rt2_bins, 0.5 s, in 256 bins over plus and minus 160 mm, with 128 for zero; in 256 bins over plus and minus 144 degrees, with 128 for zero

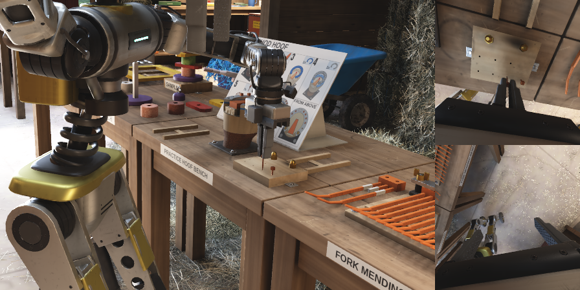R 352 -381 383, 0 0 -100, 0 -100 0, 110. L 351 172 66, 0 0 -100, 72 -69 0, 7. Base. Camera 519 -1034 452, -22 93 -29, 97 24 4

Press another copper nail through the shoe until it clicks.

0 128 128 128 128 128 128 0 123 177 187 128 128 128 255 128 128 128
